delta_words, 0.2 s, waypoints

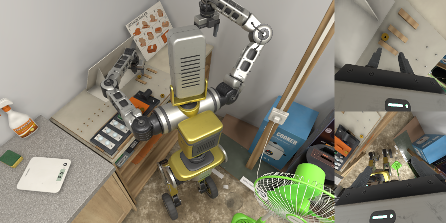R 156 650 987, 0 100 0, 90 0 43, 110. L -246 979 1122, 6 95 30, 98 -1 -19, 46. Base. Camera 1088, -4 78 62, 100 6 0

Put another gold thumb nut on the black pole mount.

L left 15 down 23 away 43 tipaway 6 ccw 6
